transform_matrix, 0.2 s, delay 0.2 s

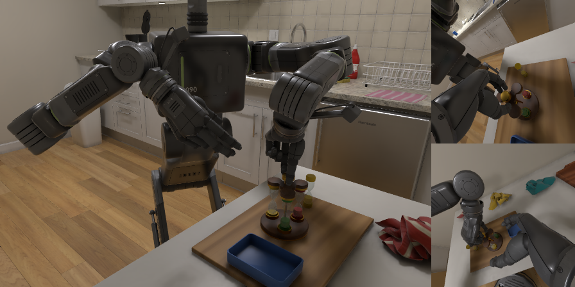R 450 -61 254, -19 78 -60, 96 1 -29, 84, tips 15 -3 125, 24 96 125, 6 97 125, -10 40 66, -21 39 59. L 472 83 151, -1 -1 -100, 90 -43 -1, 32, tips 14 -23 124, 24 -70 125, 7 -71 125, -10 -41 66, -22 -39 59. Base. Camera 1035 -265 463, -89 28 -35, 30 95 0
right matrix: 0.220 0.956 -0.192 0.450 0.631 0.011 0.776 -0.061 0.744 -0.292 -0.601 0.254; gripper: 0.084; thumb: 0.015 -0.003 0.125; index: 0.024 0.096 0.125; middle: 0.006 0.097 0.125; ring: -0.010 0.040 0.066; little: -0.021 0.039 0.059
left matrix: 0.427 0.904 -0.009 0.472 0.904 -0.427 -0.007 0.083 -0.010 -0.005 -1.000 0.151; gripper: 0.032; thumb: 0.014 -0.023 0.124; index: 0.024 -0.070 0.125; middle: 0.007 -0.071 0.125; ring: -0.010 -0.041 0.066; little: -0.022 -0.039 0.059
base: 0.000 0.000 0.000

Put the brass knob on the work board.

right matrix: 0.220 0.956 -0.192 0.450 0.632 0.010 0.775 -0.060 0.743 -0.292 -0.602 0.254; thumb: 0.015 -0.002 0.124; middle: 0.006 0.096 0.125; ring: -0.011 0.040 0.066
left matrix: 0.439 0.899 -0.011 0.472 0.899 -0.439 -0.003 0.084 -0.008 -0.009 -1.000 0.150; gripper: 0.029; thumb: 0.015 -0.025 0.124; index: 0.024 -0.067 0.125; middle: 0.007 -0.068 0.125; little: -0.021 -0.039 0.059
